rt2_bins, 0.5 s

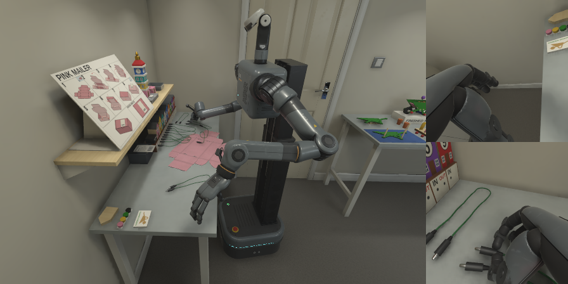R 391 -534 16, 46 -11 -88, -34 -94 -6, 0, tips 17 32 108, 25 54 109, 6 44 66, -13 41 58. L 386 525 175, 0 0 -100, -88 -47 0, 96, tips 17 13 122, 29 -106 123, 6 -107 125, -18 -107 121. Base. Camera 446 1035 743, -13 -85 -51, -99 15 0

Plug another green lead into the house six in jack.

0 128 128 133 128 128 128 254 128 133 125 127 123 124 128 129 128 128 129 128 128 128 128 128 128 128 0 128 128 128 128 128 128 128 128 128 128 128 128 128 128 128
